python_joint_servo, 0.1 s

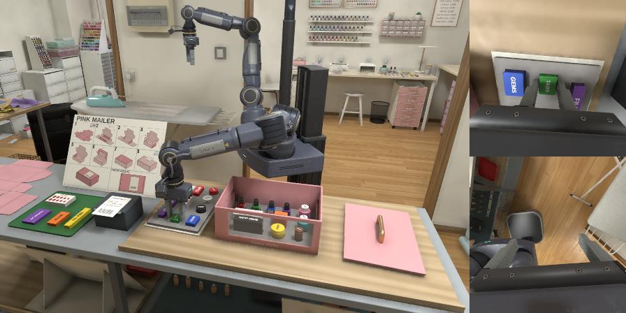R joints 26 -3 24 78 -19 103 -6, 345 -343 433, 0 0 -100, 0 -100 0, 110. L joints -125 -62 -118 72 -74 78 67, 534 433 39, 0 0 -100, 84 -54 0, 33. Torso joints 563. Base. Camera 600 1376 655, -25 -88 -40, -96 27 0
right.servo_j([0.449, -0.061, 0.418, 1.367, -0.333, 1.806, -0.113])
right.gripper.move(0.110)
left.servo_j([-2.185, -1.089, -2.062, 1.253, -1.296, 1.364, 1.175])
left.gripper.move(0.033)
torso.move(0.563)
base.move(0.000, 0.000, 0.000)

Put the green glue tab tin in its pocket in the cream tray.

left.servo_j([-2.185, -1.090, -2.061, 1.252, -1.295, 1.364, 1.173])
left.gripper.move(0.044)
